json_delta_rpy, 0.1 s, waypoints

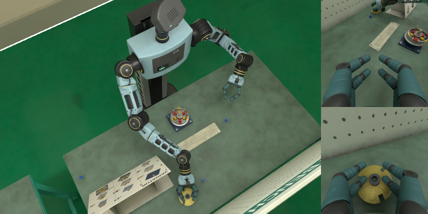R 742 -267 31, 78 -35 -52, -41 -91 1, 35, tips 19 -26 131, 19 26 131, -19 26 131, -19 -26 131. L 416 222 138, 44 -63 -64, -82 -57 0, 17, tips 18 17 131, 19 -17 131, -19 -17 131, -19 16 131. Base. Camera 760 -418 1463, -35 19 -92, 52 85 -2

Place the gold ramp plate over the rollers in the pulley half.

{"right": {"position": {"x": -0.4, "y": -0.4, "z": -1.7}, "rotation": {"roll": 0.0, "pitch": -0.1, "yaw": 0.0}, "thumb": {"thumb_x": 0.0, "thumb_y": 0.1, "thumb_z": 0.0}, "index": {"index_x": 0.0, "index_y": -0.4, "index_z": -0.1}, "ring": {"ring_x": 0.0, "ring_y": -0.2, "ring_z": 0.1}}, "left": {"position": {"x": 0.0, "y": -0.1, "z": 0.0}, "rotation": {"roll": 0.6, "pitch": 0.2, "yaw": 0.5}, "middle": {"middle_x": 0.0, "middle_y": 0.4, "middle_z": 0.1}, "ring": {"ring_x": 0.0, "ring_y": -0.4, "ring_z": 0.0}}, "base": {"forward": -0.1, "left": 0.0, "turn_left": 0.0}}
